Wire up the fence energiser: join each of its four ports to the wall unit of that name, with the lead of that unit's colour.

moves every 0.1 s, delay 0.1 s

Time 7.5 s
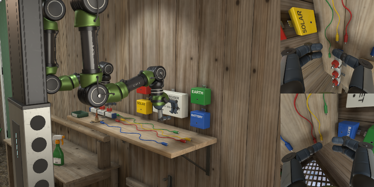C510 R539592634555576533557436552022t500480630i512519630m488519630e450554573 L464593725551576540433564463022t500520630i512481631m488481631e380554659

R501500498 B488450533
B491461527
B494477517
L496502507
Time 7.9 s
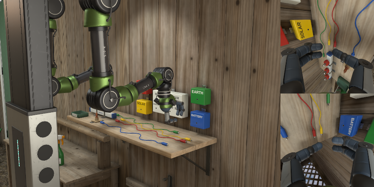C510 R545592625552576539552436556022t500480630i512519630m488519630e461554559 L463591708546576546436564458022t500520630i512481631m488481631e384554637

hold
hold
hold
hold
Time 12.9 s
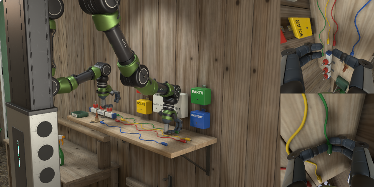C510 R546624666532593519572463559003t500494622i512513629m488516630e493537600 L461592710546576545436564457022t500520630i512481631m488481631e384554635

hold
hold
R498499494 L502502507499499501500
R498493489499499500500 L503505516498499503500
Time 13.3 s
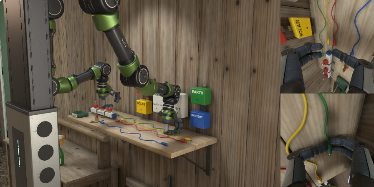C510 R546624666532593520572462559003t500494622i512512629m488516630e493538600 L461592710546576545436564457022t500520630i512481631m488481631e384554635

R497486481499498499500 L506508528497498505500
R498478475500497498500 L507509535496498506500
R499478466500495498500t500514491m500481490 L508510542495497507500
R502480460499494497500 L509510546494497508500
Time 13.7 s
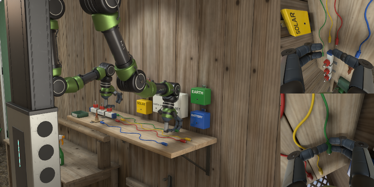C510 R545621661533592519570462561003t500493623i512512630m488515630e489542593 L463595718542580544434560454022t500520630i512481631m488481631e391554642

R503486456499493497500 L509510549494497509500
R504490455499493497500 L510511550494497509500
R504494457499494498500 L510513546494497508500
R503496460499495498500 L508515540495497507500
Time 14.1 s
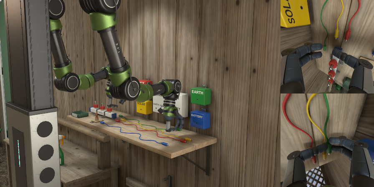C510 R546614645534591522563461567003t500493624i512512630m488515631e482548581 L467599737531587538430548447022t500520630i512481631m488481631e404551657

R502497467499496498500 L505517529497497505500
R500498473500496498500 L503517518498498503500
R500498481 L501515508
R499499487500498499500 L500510503
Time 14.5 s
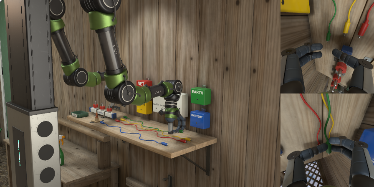C510 R547614634534591523559460570003t500493624i512511630m488515631e477551573 L469606747525590535429541443022t500520630i512481631m488481631e413546669

R500499493 L499506500
L500503500
hold
L500500499
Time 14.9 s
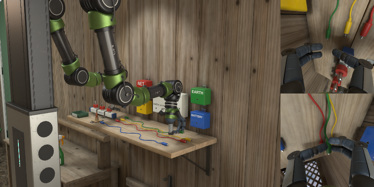C510 R547613632535591524558459571003t500492624i512511630m488514631e476552571 L469608748525590535429541443022t500520630i512481631m488481631e414546671

Rt500516489i500483490m500481488
hold
hold
hold
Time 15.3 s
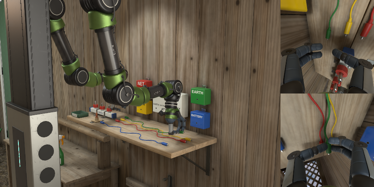C510 R547614632535591524558460571003t500492625i512511630m488514631e476552571 L469608748525590535429541443022t500520630i512481631m488481631e414546671

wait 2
L507509498500505501500t500497500i500503500m500503500
L514519496499510502500t500495498i500503499m500503499
L519525495499513502500t500497500i500503500m500503500
L519525496499513501500t500495497i500504498m500504498
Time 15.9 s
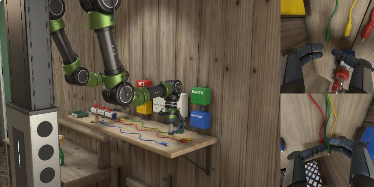C510 R547613632535591524558459571003t500492625i512510630m488514631e476552571 L471611747525591533426540446018t500518629i512483631m488483631e415545672

L515521497499510500500t500500501i500501500m500501500
L511517499499506500500t500501501
L505513500498503500500i500499501m500499501
L503511500
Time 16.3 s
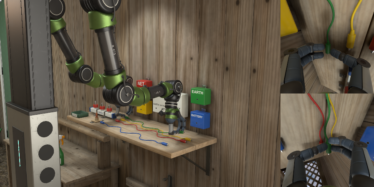C510 R547614632535591524558460571003t500492625i512510630m488514631e476552571 L477618746528592529419539455013t500515628i512485630m488485630e420542675

L500510500497501500500
L500509499496501501500
L499510499495501502500
L500511499496501502500t500504503
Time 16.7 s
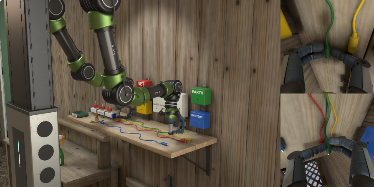C510 R547613632535591524558459571003t500492625i512510630m488514631e476552571 L478622747528593525418537456013t500514627i512485630m488485630e422540678

L500510499
Lt500507506
R500500500 Lt500509507
Lt500510508
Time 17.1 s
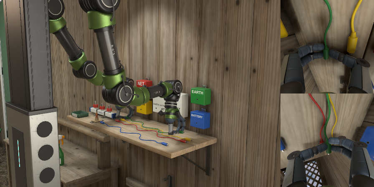C510 R547613632535591524558459571003t500492625i512510630m488514631e476552571 L478623746527594522417534455010t500512624i512485630m488484630e424538680

Lt500511509
Lt500508508i500502500
Lt500502506i500505500
Lt500501505
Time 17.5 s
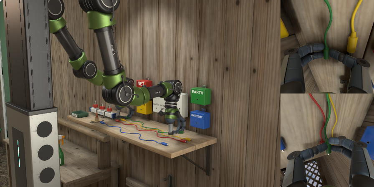C510 R547613632535591524558459571003t500492625i512510630m488514631e476552571 L478623746527594522417534455011t500512625i512485630m488484630e424538681

Lt500505504i500501500
Lt500499501i500506497m500507497
Lt500491495i500513492m500514493
Lt500485490i500519489m500519489
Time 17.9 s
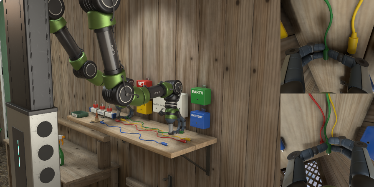C510 R547614632535591524558459571003t500492625i512510630m488514631e476552571 L478624746527594522417534455006t500509624i512487630m488485630e424538681

hold
Lt500487492i500517490
Lt500487493
hold
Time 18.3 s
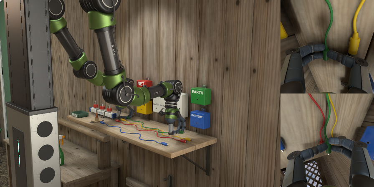C510 R547614632535591524558459571003t500492625i512510630m488514631e476552571 L478624747527594522417534455004t500507622i512488629m488486630e424538680

hold
R501495501500495500500 L496496494500503499500
R503490501500490500500 L494486489501507498500
R504483502500483500500 L496475479502513497500
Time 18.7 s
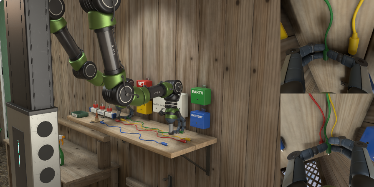C510 R547613632534591525556460573003t500492625i512510630m488514631e476552571 L478624746528594521417535457004t500508623i512488630m488486630e424538680

R505478502501478500500 L500467471502519497500
R505473502501474500500 L509469462501524499500
R506471502501471501500 L517474458501527501500
R506469502501470501500 L524480456501529503500
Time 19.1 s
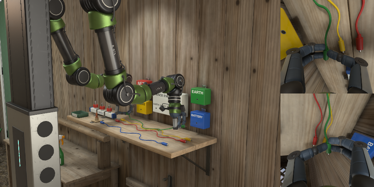C510 R549605633526591533535459584003t500492625i512510630m488514631e477552571 L479614736535592515410538477004t500508623i512488630m488486630e416545670

R507469503501469501500 L527485456501530504500
R507468504501469501500 L529486457501530504500
R506468503501469501500 L528486457501529504500
R505468503501469501500 L528486456501529504500
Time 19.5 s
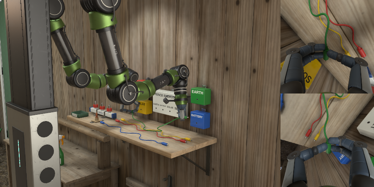C510 R551594635511590542502458591003t500492625i512510630m488514631e480551572 L488608721534594504406533511004t500508623i512488630m488486630e417547663

R505468503500469501500 L527486456501529503500
R506468504500470501500 L528487457502530503500
R507470505499470501500 L528487461502530503500
R508475507499471500500 L527489469502528502500
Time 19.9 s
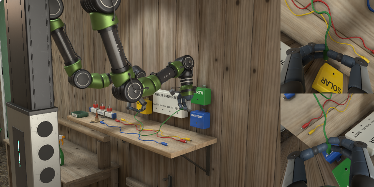C510 R553583636494590543470457585003t500492625i512510630m488514631e485549575 L498604705530595495415529544004t500508623i512488630m488486630e420547659

R509481508499474500500 L525491478502526501500
R509487509499478500500 L520494488501522501500
R509492508499483499500 L515495495501518500500
R507495506499488499500 L509497500500512500500
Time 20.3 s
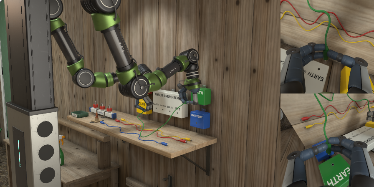C510 R557577639481591538446458573003t500492625i512510630m488514631e491546580 L506601698525596488431526568004t500508623i512488630m488486630e425546656

R504497504499493499500 L506498502500508499500
R501498502
R500499501500498500500 L500499501500502500500
L499499500
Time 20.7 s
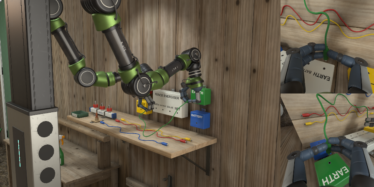C510 R558577641478591535439460568003t500492625i512510630m488514631e494544582 L509601698524596486438526574004t500508623i512488630m488486630e427545657

hold
hold
hold
hold
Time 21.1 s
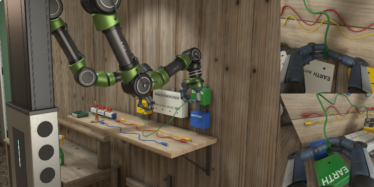C510 R558577641478591535439459568003t500492625i512510630m488514631e494544582 L509601698524596486438526574004t500508623i512488630m488486630e427544657

hold
R502499503 L502499502
R505499506499500500500 L506500504500501499500
R510499509 L510499508
R512500511 L513500510
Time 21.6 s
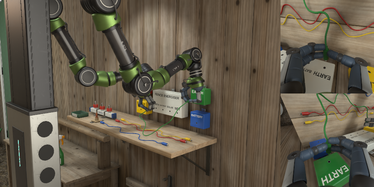C510 R560576642478591534439460568003t500492625i512510630m488514631e495544583 L510601699524596486439526575004t500508623i512488630m488486630e428544658

R513500511 L513499512500501500500
R512499511 L512499511
R510499509500500500500 L510499509
R509499509 L509499508
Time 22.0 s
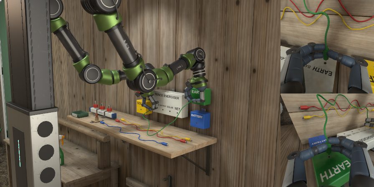C510 R565577646478591534439460568003t500492625i512510630m488514631e499541587 L515601703524596486440526575004t500508623i512488630m488486630e433541661

R509499509 L509499508
R510498510 L510498510
R512498511 L511499511
R514499513 L512499512
